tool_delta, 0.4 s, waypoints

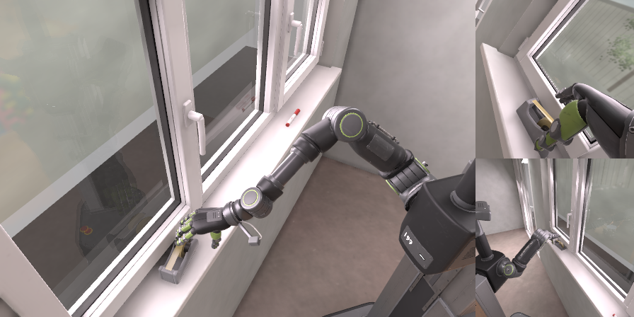R -109 826 542, -34 94 -3, -94 -34 -8, 83, tips 16 -2 113, 25 100 110, 7 102 114, -11 102 110, -29 98 91. Camera 952, 0 68 73, 100 -1 0

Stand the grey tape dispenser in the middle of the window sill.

R493508501500489532500t500500500i500500500r500500500l500500500
